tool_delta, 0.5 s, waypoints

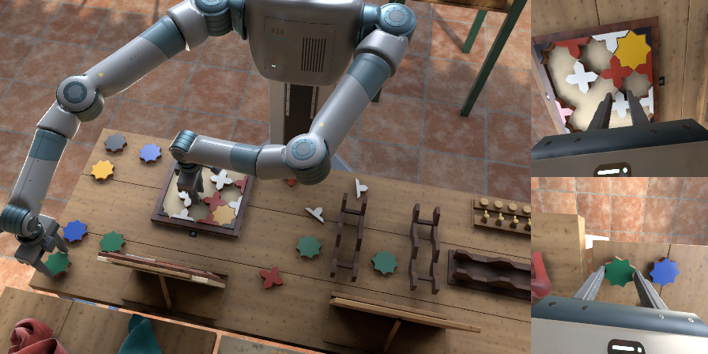R -612 1387 582, 0 100 0, 31 0 95, 69. L -220 1383 797, 0 100 0, -21 0 -98, 34. Base. Camera 1429, -1 85 53, 100 1 0

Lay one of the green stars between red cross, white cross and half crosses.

R419572461500499509490 L596489471500500468508 B500500500
